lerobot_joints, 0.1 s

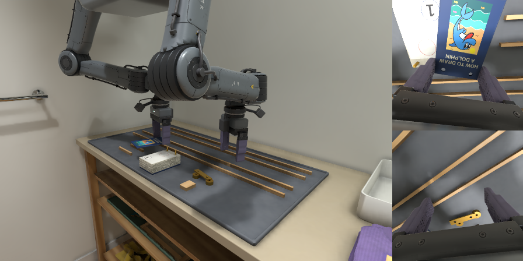R joints -26 7 0 113 -70 -83 -83, 226 -204 86, -1 1 -100, -40 -92 0, 94. L joints -17 28 -57 117 4 -84 44, 141 71 87, 0 0 -100, 24 97 0, 79. Torso joints 623. Base. Camera -378 -634 372, 68 68 -28, 71 -71 1
{"right_j1.pos": -25.6, "right_j2.pos": 7.2, "right_j3.pos": 0.2, "right_j4.pos": 112.9, "right_j5.pos": -70.2, "right_j6.pos": -82.5, "right_j7.pos": -83.4, "right_grip.pos": 100, "left_j1.pos": -16.9, "left_j2.pos": 27.8, "left_j3.pos": -57.3, "left_j4.pos": 116.6, "left_j5.pos": 3.7, "left_j6.pos": -84.2, "left_j7.pos": 44.1, "left_grip.pos": 84, "t1.pos": 623.0, "forward.pos": 0.0, "left.pos": 0.0, "turn_left.pos": 0.0}

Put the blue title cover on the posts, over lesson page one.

{"right_j1.pos": -25.7, "right_j2.pos": 6.3, "right_j3.pos": 1.6, "right_j4.pos": 112.9, "right_j5.pos": -68.8, "right_j6.pos": -83.0, "right_j7.pos": -86.0, "right_grip.pos": 100, "left_j1.pos": -9.3, "left_j2.pos": 26.5, "left_j3.pos": -71.9, "left_j4.pos": 113.6, "left_j5.pos": 10.8, "left_j6.pos": -85.2, "left_j7.pos": 57.4, "left_grip.pos": 76, "t1.pos": 622.5, "forward.pos": 0.0, "left.pos": 0.0, "turn_left.pos": 0.0}
